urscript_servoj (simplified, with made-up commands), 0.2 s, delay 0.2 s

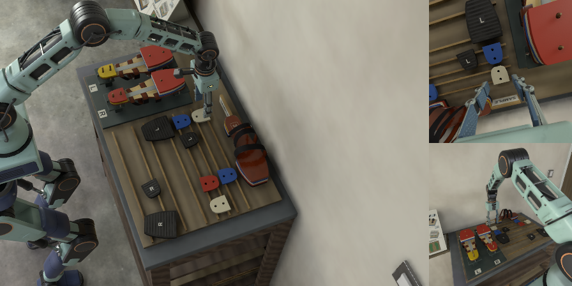R joints -4 52 -11 72 10 57 -8, 641 -24 85, 0 0 -100, 0 100 0, 62. Torso joints 334. Base. Camera 191 -1049 1612, 24 48 -84, 93 -37 5
servoj([-0.0720, 0.8994, -0.1904, 1.2618, 0.1759, 1.0002, -0.1423])
rq_move(141)
set_torso([0.334])
set_base([0.000, 0.000, 0.0000])

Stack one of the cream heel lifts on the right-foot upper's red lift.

servoj([-0.0697, 0.9269, -0.1877, 1.2682, 0.1803, 0.9630, -0.1373])
set_base([0.000, 0.000, -0.0001])
